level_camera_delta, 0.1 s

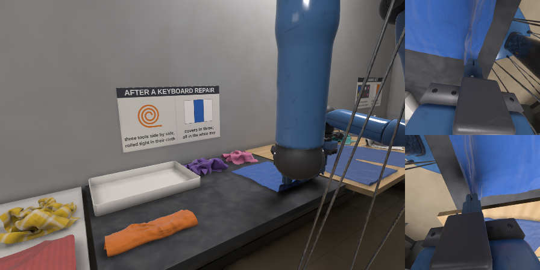R 475 328 837, -1 100 0, -51 -1 86, 2. L 299 327 737, 0 100 0, 51 0 -86, 2. Base. Camera 388, -1 20 98, 100 4 0

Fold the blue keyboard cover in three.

R491487518500500500501 L490488517500500501501 B500500500
